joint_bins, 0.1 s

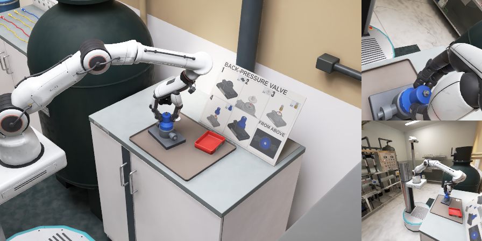R joints 27 55 54 -28 129 165, 603 -233 971, 0 -2 -100, -51 86 -1, 29, tips 21 43 176, 33 92 177, 9 94 177, -14 57 92, -30 56 83. Torso joints 565. Camera -477 -1286 2055, 60 54 -59, 68 -73 2

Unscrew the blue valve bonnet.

128 128 128 128 128 128 24 128 128 128 128 128 128 128 128 128 128 128 127 128 129 128 128
